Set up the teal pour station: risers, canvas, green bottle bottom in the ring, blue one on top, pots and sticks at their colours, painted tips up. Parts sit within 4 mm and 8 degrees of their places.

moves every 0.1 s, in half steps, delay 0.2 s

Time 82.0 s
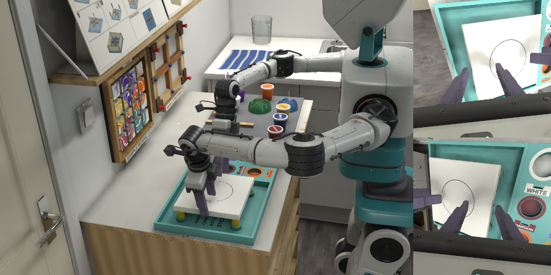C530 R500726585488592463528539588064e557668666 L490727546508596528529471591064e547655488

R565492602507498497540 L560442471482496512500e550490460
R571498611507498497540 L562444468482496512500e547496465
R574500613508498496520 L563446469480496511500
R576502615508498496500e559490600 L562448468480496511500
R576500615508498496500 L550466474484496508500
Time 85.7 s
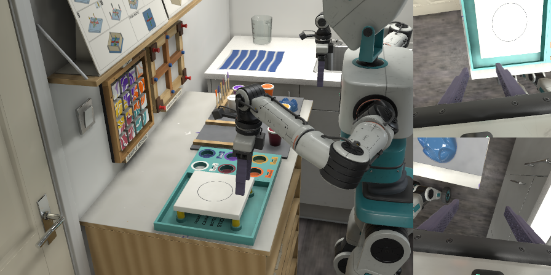C530 R612725757500600500522500598109e677667722 L514705534490600503526500596064e566653474

B500500538
R498498499 L500500497 B500500551
R496498499 L502500497500498500500 B500500561
L501500498 B500500567
B500500569
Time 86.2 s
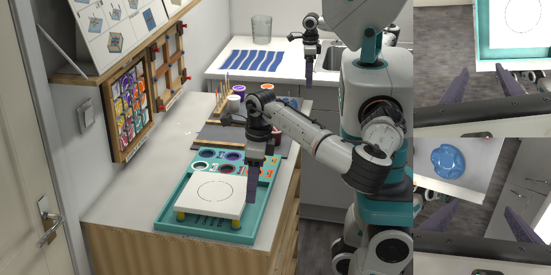C530 R595725754500600500512500599109e664667726 L521705522490600502516500599064e579653468

B500500568
B500500562
B500500553
R502502501 B500500540
B500500526
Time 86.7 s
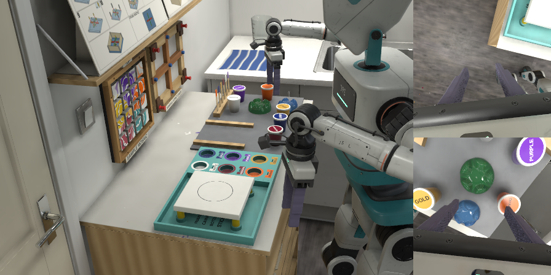C530 R555725740500600500486500599109e629667730 L544705497490599499490500599064e613653459

R502500501 L499500502
R503500502
L499500502
hold
L500500500500502500500
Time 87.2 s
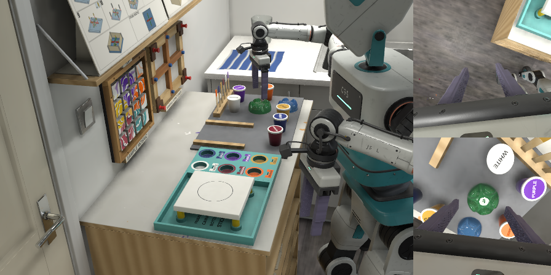C530 R544725733500600500478500598109e619667729 L552705490490599498482500598064e624653458

hold
hold
R497522500
R494544501
R496552502
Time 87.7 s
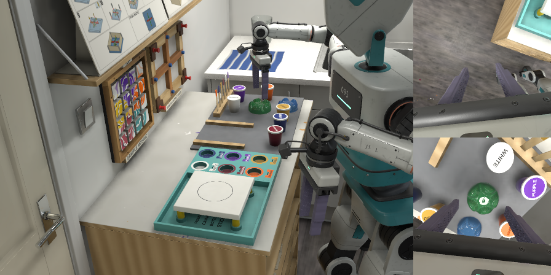C530 R544725733500600500478500598109e619667729 L552705490490600498482500598064e624653458

R499550502
R500550500
R500548500
R500534500
R500516500500500500497
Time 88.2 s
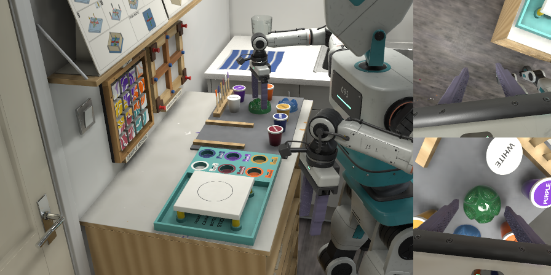C530 R544738733500600500478500598109e618666730 L552705490490600498482500598064e624653458

R500506500
hold
R500500500500500500497
hold
R500500500500500500497
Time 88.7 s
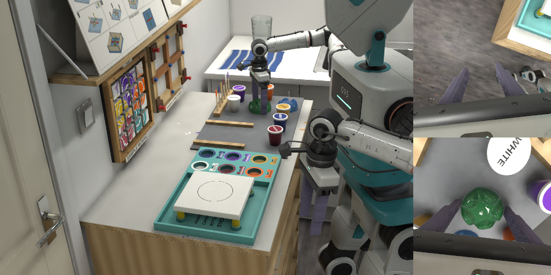C530 R544743733500600500478500598106e618666730 L552705490490600498482500598064e624653458

hold
R500500500500500500497
hold
R500500500500500500497
hold
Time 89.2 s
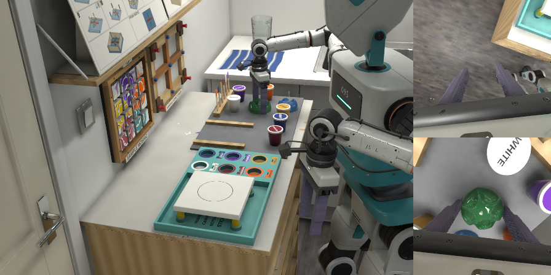C530 R544743733500600500478500598098e618666730 L552705490490600498482500598064e624653458

R500500500500500500497
R500500500500500500497
R500500500500500500497
R500496497
R496484485500500500497
R490472466
R480472435500500500497e482506505
R472478407e468508504
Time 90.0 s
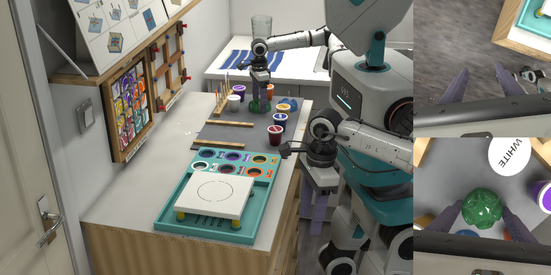C530 R543742732500600500478500598094e618666730 L552705490490600498482500598064e624653458

R466484388e452504503
R463486379500500500497e434502503
R464486374
R464486374
R465488373
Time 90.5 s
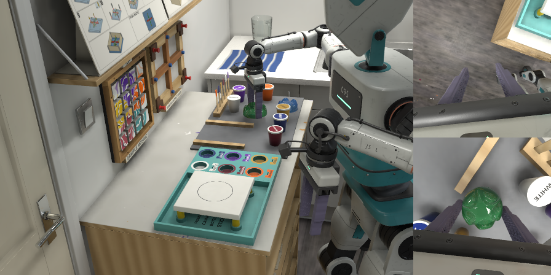C530 R537736710500600500478500598093e607667730 L552705490490600498482500598064e624653458

R463488371
R462486373
R462486373
R462488373e389492442 Le500500500
R464488374e393488430
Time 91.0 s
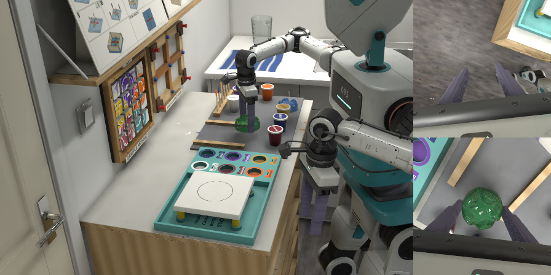C530 R526732672500600501478499598093e578667725 L552705490490600498482500598064e624653458

R464486374e400488420
R465488373
R462486373
R462486373
R462488373
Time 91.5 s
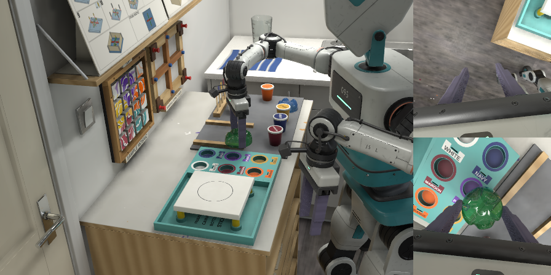C530 R516729637501600501478499598093e549665704 L552705490490600498482500598064e624653458

R463488371e449490385
R463490371e459488378
R462492373e472488377
R462496373
R461496375
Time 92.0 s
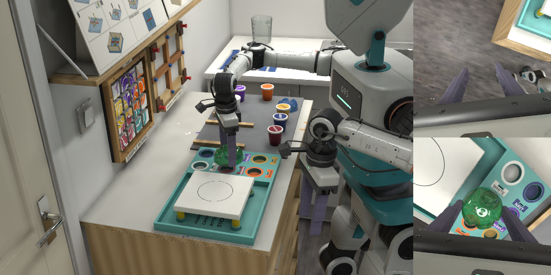C530 R506725602501600501478499598093e532662672 L552705490490599498482500598064e624653458

R465498387
R471502406
R477510435
R485516462
R490514483
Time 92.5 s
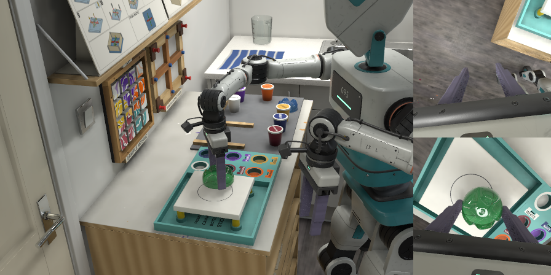C530 R497725570501600501478499598093e532662636 L552705490490600498482500598064e624653458

R495506494
R497502498
hold
hold
hold
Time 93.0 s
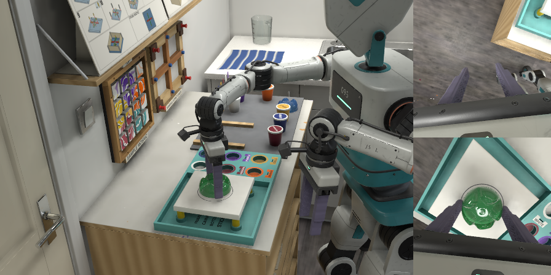C530 R495727565500600500478500598093e533663629 L552705490490600498482500598064e624653458

hold
R502504501
R502510501
R502510501
R500506500500500500517
hold
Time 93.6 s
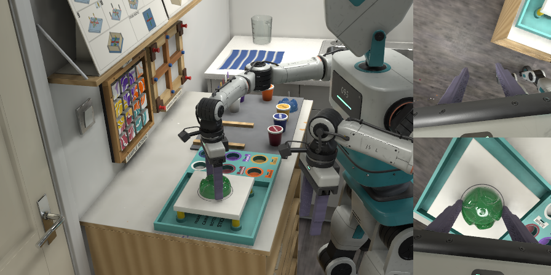C530 R495728565500600500478500598093e533664630 L552705490490600498482500598064e624653458

hold
hold
hold
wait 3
R500478500
R502452504
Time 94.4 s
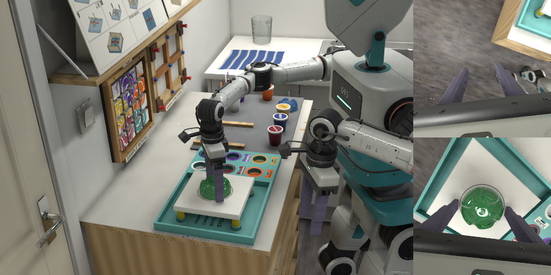C530 R495729565500600500478500598110e533664630 L552705490490600498482500598064e624653458

R511434520e496460529
R521432544500500500487
R534456577
R546486601
R555502617
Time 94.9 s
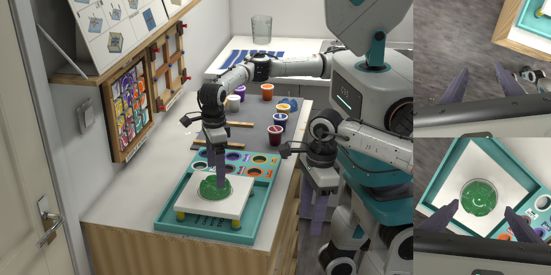C530 R497716570499600500478500598110e532657636 L552705490490600498482500598064e624653458

R557506624e509506636
R559508625e523502634
R559508625
R559508625
R559508625
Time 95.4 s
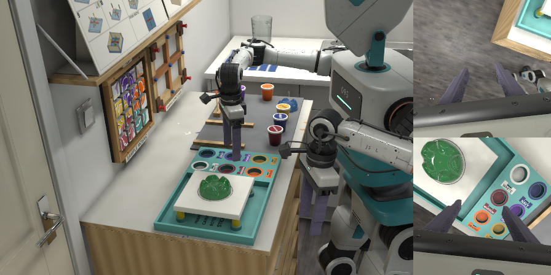C530 R511715600499600499478500598097e533658672 L552705490490600498482500598064e624654458

R559508625
R558508626
R558508626
R559508625
R559506625
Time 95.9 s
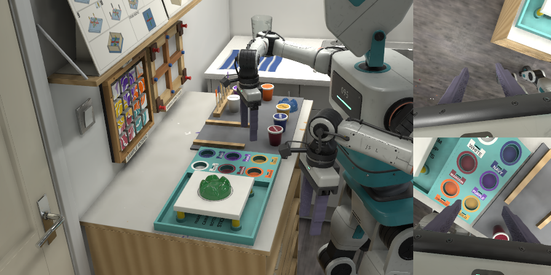C530 R527717634499600499478500598097e551662705 L552705490490600498482500598064e624654458

R558506626
R558508626
R559508625
R559506625
R558506626e651520504 Le500498500
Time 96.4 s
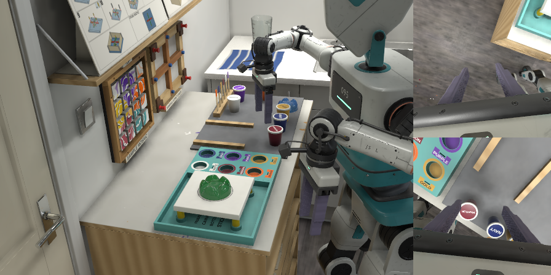C530 R543719668499600499478501598097e587666728 L552705490490600498482500598064e624654458

R558508626
R559510625e631492477
R559508627e616472467
R557504628e595480466
R551504615
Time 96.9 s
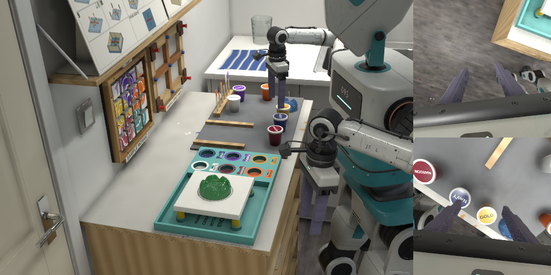C530 R559721701500600499478501598097e628668727 L552705490490600498482500598064e624653458

R544508597
R531514571
R519518543
R509514521
R505508511
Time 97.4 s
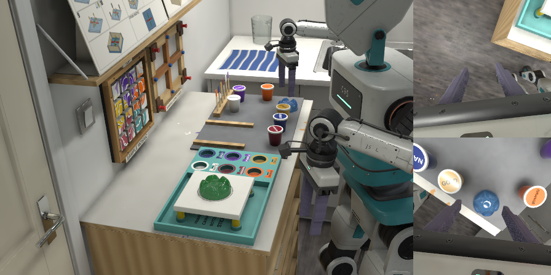C530 R571722728500600499478501598097e645666720 L552705490490600498482500598064e624653458

hold
hold
hold
R500522500
R500544500e504510501
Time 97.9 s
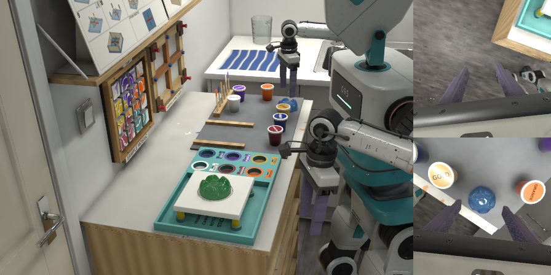C530 R573725732500600500478500598097e647666720 L552705490490600498482500598064e624653458

R500552500e503512500
R500550500e501510498 Le500502500
R500550500e501510498
R500548500
R500534500
